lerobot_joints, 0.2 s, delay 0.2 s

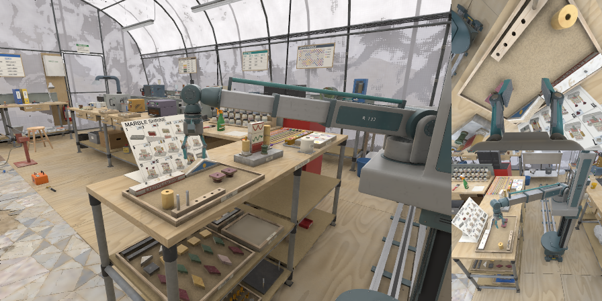R joints -39 97 168 168 0 -98 82, 664 494 1027, 0 0 -100, 68 73 0, 56. Torso joints 661. Base. Camera -16 1086 1294, 64 -72 -27, -75 -66 0
{"j1.pos": -38.9, "j2.pos": 97.5, "j3.pos": 167.6, "j4.pos": 167.7, "j5.pos": -0.1, "j6.pos": -97.5, "j7.pos": 82.1, "grip.pos": 58, "t1.pos": 660.6, "forward.pos": 0.0, "left.pos": 0.0, "turn_left.pos": 0.0}

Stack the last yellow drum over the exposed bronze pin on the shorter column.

{"j1.pos": -45.6, "j2.pos": 95.2, "j3.pos": 199.1, "j4.pos": 199.2, "j5.pos": -0.1, "j6.pos": -95.2, "j7.pos": 103.9, "grip.pos": 58, "t1.pos": 660.6, "forward.pos": 0.0, "left.pos": 0.0, "turn_left.pos": 0.0}
